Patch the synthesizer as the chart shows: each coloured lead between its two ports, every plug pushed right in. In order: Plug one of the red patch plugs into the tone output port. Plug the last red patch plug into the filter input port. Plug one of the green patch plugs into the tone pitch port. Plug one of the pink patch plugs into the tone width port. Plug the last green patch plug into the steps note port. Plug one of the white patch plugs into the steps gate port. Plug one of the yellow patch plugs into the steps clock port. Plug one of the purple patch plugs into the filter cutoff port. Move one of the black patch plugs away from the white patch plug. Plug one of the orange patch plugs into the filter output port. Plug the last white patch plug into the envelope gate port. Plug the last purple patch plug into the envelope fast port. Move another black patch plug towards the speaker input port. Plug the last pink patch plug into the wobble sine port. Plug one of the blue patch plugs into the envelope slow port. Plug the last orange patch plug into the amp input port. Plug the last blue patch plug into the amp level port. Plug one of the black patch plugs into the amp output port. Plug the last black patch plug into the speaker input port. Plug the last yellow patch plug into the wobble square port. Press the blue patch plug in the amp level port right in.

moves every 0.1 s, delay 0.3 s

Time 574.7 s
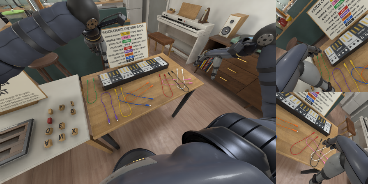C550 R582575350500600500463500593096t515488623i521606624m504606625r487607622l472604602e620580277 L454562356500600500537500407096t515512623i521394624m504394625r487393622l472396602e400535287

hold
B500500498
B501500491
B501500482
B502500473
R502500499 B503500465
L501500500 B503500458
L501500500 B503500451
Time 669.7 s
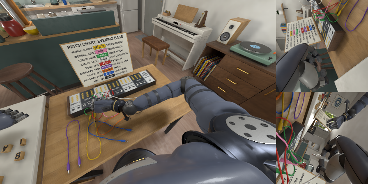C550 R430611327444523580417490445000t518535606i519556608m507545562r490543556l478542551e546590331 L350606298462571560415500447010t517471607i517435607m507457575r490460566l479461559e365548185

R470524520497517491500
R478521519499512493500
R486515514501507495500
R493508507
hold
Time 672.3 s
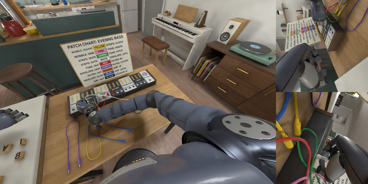C550 R410631340487537592401500486000t517536606i519556608m507545562r490543556l478542551e516598320 L350606298462571560415500447010t517471607i517435607m507457575r490460566l479461559e364549185

R505512502i504481487
R503512502
R502510501
R502509500
hold
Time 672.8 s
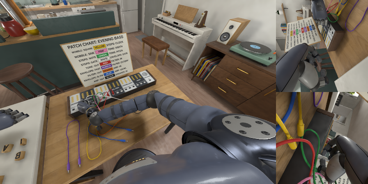C550 R411633340487537592401499487000t515537605i518557609m507545562r490543556l478542551e516598320 L350606298462571560415500447010t517471607i517435607m507457575r490460566l479461559e365549185

R503510500
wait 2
R501505500t502509495i502490494 L503502502502496499500
R500501500t501500500i500499500 L508503503505490497500
R499500500t500499500i500501500 L514506505507486495500
R500501500t500497500i500503500 L520509506509484493500
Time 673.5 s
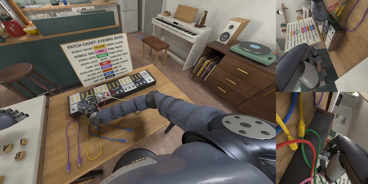C550 R410633340487537592401499487000t515536605i518557609m507545562r490543556l478542551e516598320 L351606298461570560417501445010t517471607i517435607m507457575r490460566l479461559e365548185

Rt500497500i500504500 L521509506509485493500
R500500500t500494500i499508499m500499503r500499502l500499501e501500500 L516506505506490494500e498494506
R500499499t501495501m500499506r501496503l501497503e499499500 L513504505504494495500e497493508
R500499498t502497500i499504499r500499505l501498505 L512504504503496496500e497498506
R500499498m500500506r500499504e499498500 L511504503503496496500e498501505
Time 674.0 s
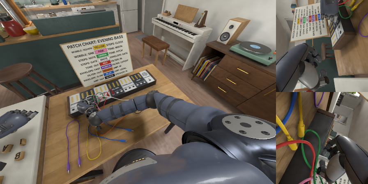C550 R410633340488538592401500487007t515532606i518562609m507545563r490543556l478541551e516598320 L359610301454567558434519427010t517471607i517435607m507457575r490460566l479461559e365546184

R501500498t501500500i500499500m500500506r500500506e500501500 L510504503503496496500
R501500498l500501503 L511505503503496496500
R500499498t501500501r500500504 L510503504503495497500
R500499498m500500501l500500502 L511505503502495497500
R501499496l500500501 L513506503503495495500
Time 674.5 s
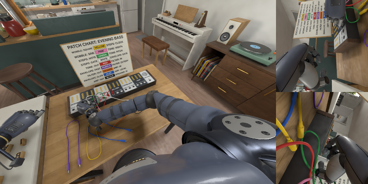C550 R410633339488538592401500487011t517529606i517565608m507544573r490540564l479539556e516598319 L365612303455567559443528423010t517471607i517435607m507457575r490460566l479461559e364547187

R504496488 L524511507506490488500
R509491480l500500501 L537516510510484482500
R521485484499501500500 L540518511511482479500
R533481494498502499500 L536517510510482478500
R544481506497503499500l501499501e535493518 L531515509509481478500
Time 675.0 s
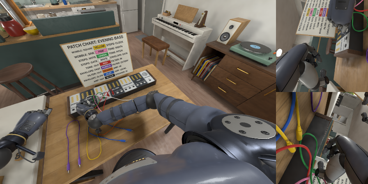C550 R412631333488538592401500487011t518528607i517565608m507544574r490540566l478540559e517599319 L377618306457569558464545418010t517471607i517435607m507457575r490460566l479461559e362557192

R551483516496504500500e543490520 L527513508508481478500e511549515
R553485522496504500500e549489518 L522512507507481478500
R553486524497504499500e551487514 L520511506507480478500
R553487525497503499500e553484511 L518509505507480478500
R553488526497503500500e555482507 L517510504506480478500
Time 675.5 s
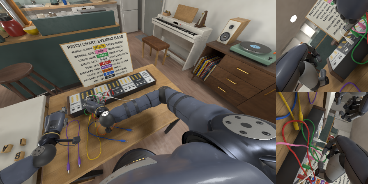C550 R436621336492543590400499491011t518529607i517565608m507544574r490540566l479539560e537595328 L394626310468576556517563424010t517471607i517435607m507457575r490460566l479461559e367583201

R553489526497503500500e555480502 L517510505504480478500
R552490526498503499500e555478498 L517510505503480478500
R552490526498503499500e555475494 L516510505502479478500
R552490526497503500500e555473489 L515511504501479478500
R551491527497503500500e553472485 L515511504499479478500
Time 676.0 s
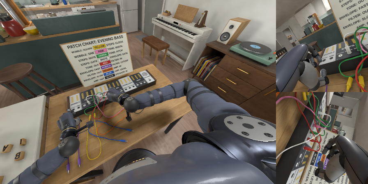C550 R465615350497548588400500497011t518529607i517565608m507544574r490540566l479539560e568585330 L404632313481582554568550447010t517471607i517435607m507457575r490460566l479461559e379605210

R551492527497503500500 L515511504497479479500
R551492527497503500500 L514512504495479480500
R552491526497502500500 L512514504494480482500
R552492526497502500500 L510513503494486487500
R551493527497503500500 L507511502495492492500
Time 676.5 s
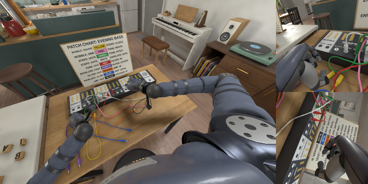C550 R494611365501553585400500502011t518529607i517565608m507544574r490540566l479539560e596570321 L412638315496588547597514481010t517471607i517435607m507457575r490460566l479461559e397620221

R550493528497503500500 L503506501
R550493527496504500500
R550494527495504500500 L500500500500499500500
R548496526495504500500
R537498520496505501500
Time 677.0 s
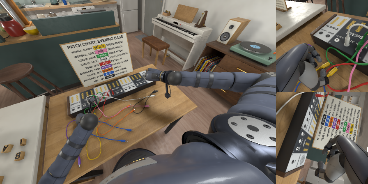C550 R523607379506558581400500507011t518529607i517565608m507544574r490540566l479539560e613557305 L416643316502591541600499495010t517471607i517435607m507457575r490460566l479461559e406624226

R524500513496504501500 L499500500
R512501507497502500500
R503500502
hold
hold
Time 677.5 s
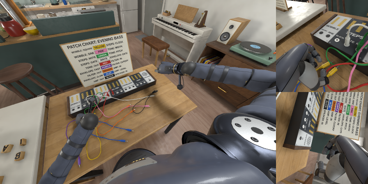C550 R541606388510564576401499514011t518529607i517565608m507544574r490540566l479539560e617553299 L416643316502591541600499496010t517471607i517435607m507457575r490460566l479461559e406624227

L497505502500497500500
L494511504500494501500
L494515504500493501500
L496516503500495500500t500496500i500504501e503502502
L497514501500497500500t500495500e500501500
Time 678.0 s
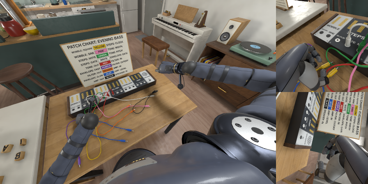C550 R540606388510564576401500514011t518529607i517565608m507544574r490540566l479539560e617553299 L414645317500591541600500501010t517471607i517435607m507457575r490460566l479461559e407625227

L499511500i501505500
L500507500i501506499
Li501506499
Lt499498501i500505500
Lt499499501i500499500
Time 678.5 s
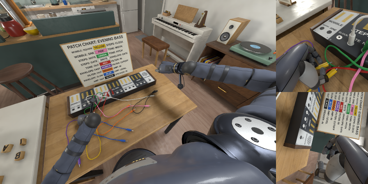C550 R540606389510564576401500514011t518529607i517565608m507544574r490540566l479539560e617553300 L413650318498591541600500506003t518466606i518441608m507457575r490460566l479461559e408625228

Lt500495498i501506497m500500498r500500499l500500499
Lt501488493i503513492m500500497r500500497l501500497
L499502500t502483490i504518489m500500497
L499497500m500500497r500500497l501499497
L499489500t501482490m500500497r500500497l501500497
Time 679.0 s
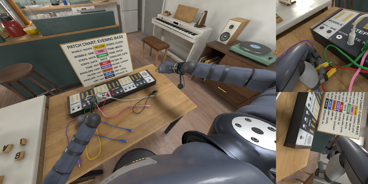C550 R540606388510564576401500514011t518529607i517565608m507544574r490540566l479539560e617553299 L413650318498591541600500506000t518465605i519444607m507457573r490460565l479461558e408625228

L500481500i504518488m500500497l500500498
L500480500m500500497r500500497l500500498
L500484501
L500492500t502481489m500500497r500499497l500499498
L501497500
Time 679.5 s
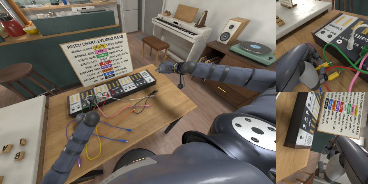C550 R540606388510564576401500514011t518529607i517565608m507544574r490540566l479539560e617553299 L413644317497591541600500506000t518465606i519444608m507457568r490460560l479461554e408625230

Lm500500497l500499498
L500500500r499499499
hold
Lm500499499r500499499l500499499
hold
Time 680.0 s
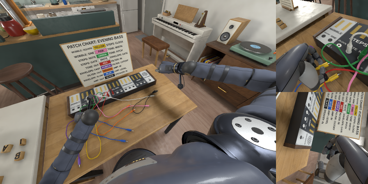C550 R540606388510564576401500514011t518529607i517565608m507544574r490540566l479539560e617553299 L413641318497591541600500506000t518465606i519444609m507457564r490459557l478459552e408625231

hold
L501496494501504501500m500499499r499498499
L502492488503508502500
L502489486505515505500e476491473
L501488486506522509500e467484468
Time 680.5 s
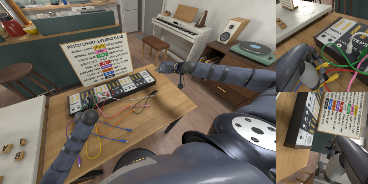C550 R540606388510564576401500514011t518529607i517565608m507544574r490540566l479539560e617553299 L413641317498591541600501504000t518465606i518444609m507455563r490458556l478458551e407624229

L500488489506525512500e465480468
L499489494505526515500e466477472
L498490497504525517500e468474477
L498490498503525517500e470472480
L498490499503524518500e472471483
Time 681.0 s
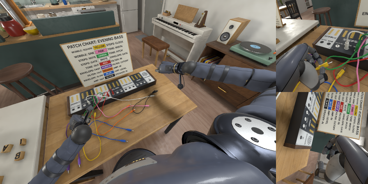C550 R540606388510564576401500514011t518529607i517565608m507544574r490540566l479539560e617553299 L414635311499586550592521466000t518465606i519444609m507455562r489457556l478458551e391616214

L497491500503523520500e474471487
L497491501502523521500
L497491502501522521500
L496491504502521521500
L496492504502521521500
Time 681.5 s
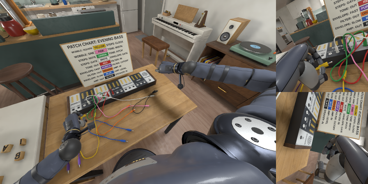C550 R540606388510564576401500514011t518529607i517565608m507544574r490540566l479539560e617553299 L412629311492582556554551433000t518465606i518444609m507455562r489457556l478458551e376600206

L496492505501521522500
L496492505501521522500
L495492506502521522500
L495493507503520523500
L495494508503520523500
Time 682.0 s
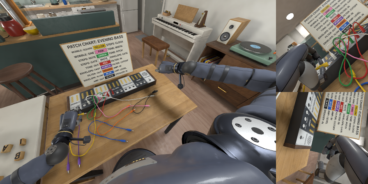C550 R540606388510564576401500514011t518529607i517565608m507544574r490540566l479539560e617553299 L410624314482575563499564423000t518465606i518444609m507455562r489457556l478458551e368587203

L496495508503520522500
L496494509504520522500
L495495510504519521500
L496497508503515516500
L498498505502510510500e500500501
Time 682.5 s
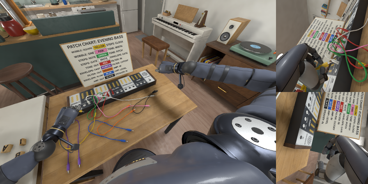C550 R540606388510564576401500514011t518529607i517565608m507544574r490540566l479539560e617553299 L407620318479562576444556439000t518465606i518444609m507455562r489457556l478458551e365578202

L499499504502508508500e501503500
L499499505502508508500e505511498
L499499505501507508500e512527493
L497500506502510510500e523542490
L495501508504514515500e526545497
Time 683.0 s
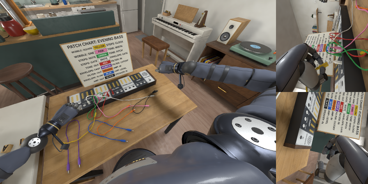C550 R540606388510564576401500514011t518529607i517565608m507544574r490540566l479539560e617553299 L406619322482554583421542456000t518465606i518444609m507455562r489457556l478458551e365580202

L495499511507519518500e521535508
L495502513506521520500e512523519
L496506515506522519500e506515527
L497511517505522516500e504512532
L498514517504518513500
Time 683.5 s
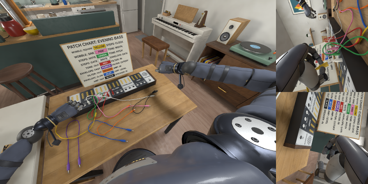C550 R540606388510564576401500514011t518529607i517565608m507544574r490540566l479539560e617553299 L404620327493543590403519484000t518465606i519444609m507455562r489457556l478458551e376600203

L500514515502512507500
L500511510500506503500
L500506505
hold
hold
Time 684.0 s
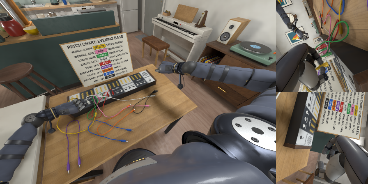C550 R540606388510564576401500514011t518529607i517565608m507544574r490540566l479539560e617553299 L404626335512537592401500513000t518465606i518444609m507455562r489457556l478458551e379604218

L501502500
L501504501
L500504501
L500504500
L500505499
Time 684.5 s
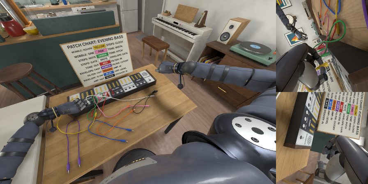C550 R540606388510564576401500514011t518529607i517565608m507544574r490540566l479539560e617553299 L404627336512537592401500513000t518465606i518444609m507455562r489457556l478458551e379605219

L500505499
hold
hold
L500501500
hold
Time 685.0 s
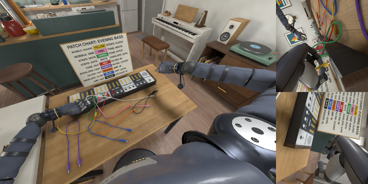C550 R540606388510564576401500514011t518529607i517565608m507544574r490540566l479539560e617553299 L404629336512537592401500513000t518465606i519444609m507455562r489457556l478458551e380606219

hold
L500503499
L500506499
L499508499
L498510499
L498510499
L497511499
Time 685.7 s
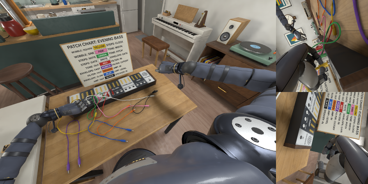C550 R540606388510564576401500514011t518529607i517565608m507544574r490540566l479539560e617553299 L404630336512537592401500513000t517464606i518444609m507455562r489457556l478458551e380606219

L496511499
L495511500
L496509501
L497509501
L498510501
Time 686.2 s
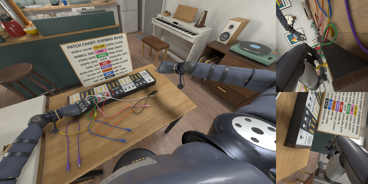C550 R540606388510564576401499514011t518529607i517565608m507544574r490540566l479539560e617553299 L403632336512537592401500513000t516464606i518444609m507455562r489457556l478458551e380607219

L499510500
L498511500
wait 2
R492502495496498500500 L499505499t503486492i503516490
R484503487491496500500 L500501499t501495498i501506497
R474505476486493501500 L500500500t500501500i500499500
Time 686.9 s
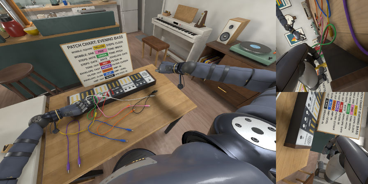C550 R540606389510564576401499514011t518529607i517565608m507544574r490540566l479539560e617553300 L403633336512536592401500512000t515464606i518443609m507455562r489457556l478458551e380607219

R466506466483492501500 L500500499t499502500i499498500
R462507460484492500500 L499499497t500504500i500497500
R461509459485493500500e489502517 L498498493t500504500i500496500
R460509459486493500500e486501520 L497495483t501506501i499492499m500501505r500502504l500501504
R460508459488494500500 L493490473500499500500t501503500i499494499m500502507l500501503
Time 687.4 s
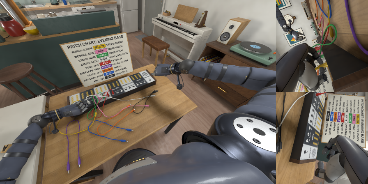C550 R528609375502580561400500503011t518529607i517565608m507544574r490540566l479539560e614554304 L404632335512538592401500513002t515466606i518442609m507455562r489457556l478458551e380606218

R460509458489495500500 L484485467497495500500m499501508r500502507l501502505
R460509458489495499500 L475479466495492500500t501500500m499500506r500500504l501501502
R461509458490495499500 L466477468493488500500m500500504r500500504l500500502
R461510459490495499500 L459476472491485500500i500501499l500500502
R460510459490495499500e465510527 L455476475491485499500m500500502r500500502e486456472
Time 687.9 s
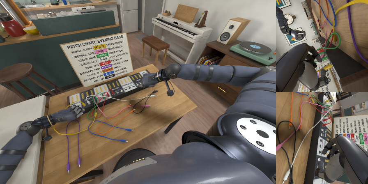C550 R505615351497592540400500491011t518529607i517565608m507544574r490540566l479539560e605558316 L398627322507540591400500507010t516471606i517434608m506457570r490459562l478460555e374597202

R460509459490495499500 L452478476492485498500r500500502
R460509459491495498500 L451479477492485498500l501500502
R460510459491495498500 L452479480491484498500r500501501
R461511459491495498500 L454480483490482497500e498471488
R461510459491496498500 L458482484489481496500
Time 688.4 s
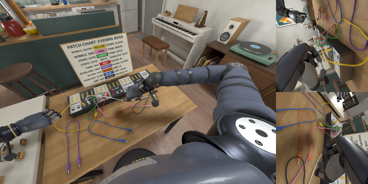C550 R483620328496598522402500482011t518529607i517565608m507544574r490540566l479539560e585565330 L373615307483555582402501479010t517471607i517435607m506457574r490459565l478460558e367572187

R460510459491496498500 L470488488491483496500
R460511459490495498500e448516506 L482494494494487497500
R461512459490495498500e448515502 L492497498497493499500
R461512459490495498500e447516497
R461512459490495497500 L500500499
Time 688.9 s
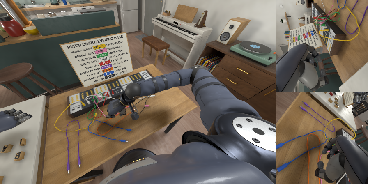C550 R461626304500600504404501473011t518529607i517565608m507544574r490540566l479539560e556574337 L352606298465569563413501450010t517471607i517435607m506457574r490460566l479460559e367562183

R461512459489494497500
R461513459488494496500
R461515460488494495500
R462517462488493495500
R465518464488493495500
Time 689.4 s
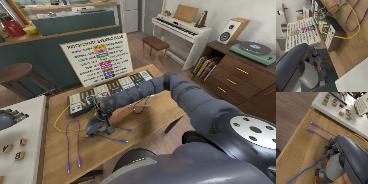C550 R439633281507598484407500463011t518529607i517565608m507544574r490540566l479539560e527584332 L351606298462570560415500447010t517471607i517435607m506457574r490460566l479460559e367562182

R474516473490495496500
R484513483494497498500
R493508493
hold
hold
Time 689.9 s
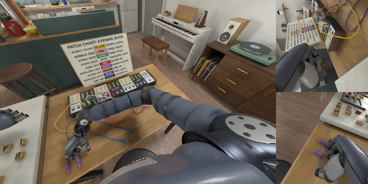C550 R422642262519592465412500452011t518529607i517565608m507544574r490540566l479539560e507593318 L351606298462570560415500447010t517471607i517435607m506457574r490460566l479460559e367562183

R501500500
R500501499500501500500
R498505496500502500500
R495510492500504500500
R495514492500505500500e500515488
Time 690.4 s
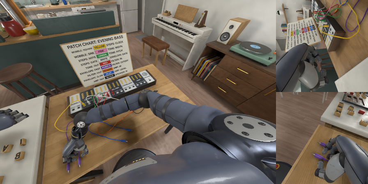C550 R421643261519591465412500452011t518529607i517565608m507544574r490540566l479539560e506593318 L351606298462570560415500447010t517471607i517435607m506457574r490460566l479460559e367562182

R496515493500504500500t500504500i501496500e501516487
R498514496t500505500i501495500
R500510499i501495500
R500506501i500495500
Ri500495500
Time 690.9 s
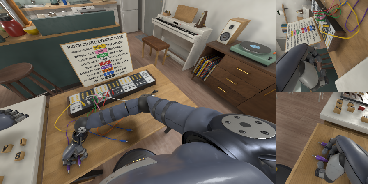C550 R418650257517591463409500458008t518530607i518563608m507544574r490540566l479539560e506599313 L351606298462570560415500447010t517471607i517435607m506457574r490460566l479460559e367562182

Rt499502500i500495500
Rt499499500i500499500
Rt500506497i501495497m500500499r500500499l500501498
Rt501513493i503489493m500500497r500500497l500500497
R501500500t501517490i503485490l501500497
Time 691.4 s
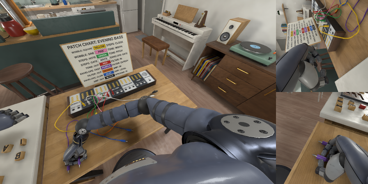C550 R418651257517591463409500458002t518533607i518557608m507544574r490540566l479539560e505600312 L350606298462570560415500447010t517471607i517435607m506457574r490460566l479460559e367562183

R501494500t501516491m500500497r500500497l501500497
R501486500t502516492i497486492m500500497r500500497
R500480500t503511495i500490495m500500497l500500498
R500481500t503507497i500493497m500500497r500500497l500500498
R500484500m500500497l500500498
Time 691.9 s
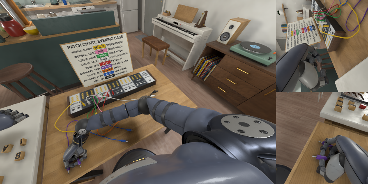C550 R418650257517591463409500458000t517535605i520555606m507544570r490540562l479539556e506599313 L351606298462570560415500447010t517471607i517435607m506457574r490460566l479460559e367562182

R500491500m500500497r500501497l500501498
Rm500500497l500501498
hold
Rm500501498r499501498l500501499
R502499501
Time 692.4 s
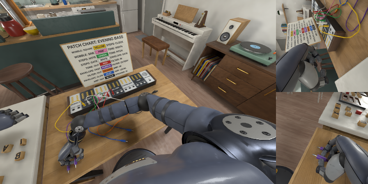C550 R418642257517591463409500458000t518535606i519555607m507544565r490541558l479540553e505596315 L351606298462570560415500447010t517471607i517435607m506457574r490460566l479460559e367562182

R507494505503499502500
R514488511508497504500r500502499l500501499
R523482520514495507500t501509496i502492496
R530478529519493510500t501511494i502490494e526474531
R533478536521492512500t501513493i502489493e532472532
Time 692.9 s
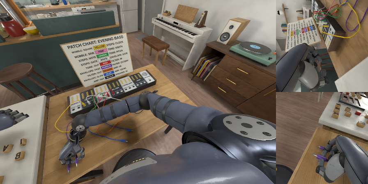C550 R421639260515594469410500456001t519535606i519555608m507545563r490542556l478541551e508594318 L351606298462570560415500447010t517471607i517435607m506457574r490460566l479460559e367562182

R532480541520492512500t502514492i502487492
R530482544519492512500t502516491i502486491
R528484546518493512500t503517490i502484489
R527486547517493512500
R525488548517493512500i503484490
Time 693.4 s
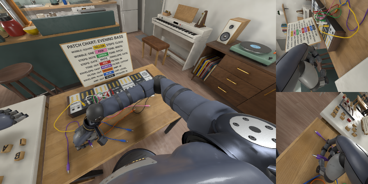C550 R437628281495600507417499444000t518535606i520555607m507545563r490543556l478542551e527580334 L350606298462570560415500447010t517471607i517435607m506457574r490460566l479460559e367562182

R524491549516493513500t502515491i503486491
R522493551516493513500t502514493i503488493e553485501
R520494552516494514500t502509496i502492496m500500499r500500499e551485497
R519496552515494515500t501507497i501493497
R517499553515493515500i501493496
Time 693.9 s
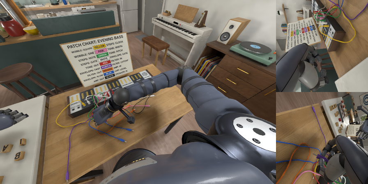C550 R450621309468588535426500433000t518535606i519555607m507545563r490543556l478542551e556572338 L351606298462570560415500447010t517471607i517435607m506457574r490460566l479460559e367562182

R513501552515493515500
R508502541512494513500
R504503530509495511500e499468505
R501504527508497510500e483455510
R502503528508497509500t502509496i502492495m500500501r500500501e479459509
